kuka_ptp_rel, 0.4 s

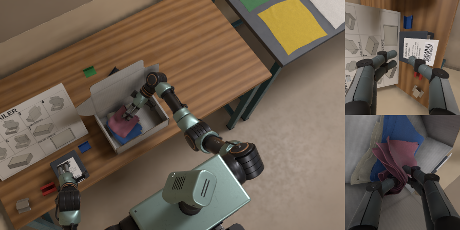R joints 33 0 56 47 -93 -126, 573 -62 867, -7 73 -68, -59 52 62, 0, tips 0 -6 146, 12 7 147, -12 7 148. L joints -17 39 138 28 -72 26, 450 271 977, 64 -15 -76, -76 1 -65, 22, tips 0 21 145, 12 -19 147, -12 -19 146. Torso joints 761. Base. Camera -24 190 2476, 28 -25 -93, -55 -84 6

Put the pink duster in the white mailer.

R: PTP_REL {A1 0.06, A2 -0.36, A3 -0.55, A4 -1.08, A5 0.07, A6 -0.45}
L: GRIP(22.8)
